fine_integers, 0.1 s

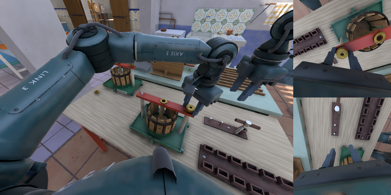R 433 -297 270, 0 -1 -100, -100 0 0, 44. L 383 -130 215, -1 1 -100, 83 56 0, 40. Base. Head 7 43. Camera 112 10 508, 73 9 -68, 12 -99 0
43281,-29711,27014,22124,-22149,147,4377,38348,-13003,21540,-14667,-27644,-124,4048,0,0,0,1232,7495

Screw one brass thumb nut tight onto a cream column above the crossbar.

43275,-29712,27013,22124,-22149,146,4377,38344,-13001,21540,-7954,-30324,-155,4048,-13,14,2,1237,7495
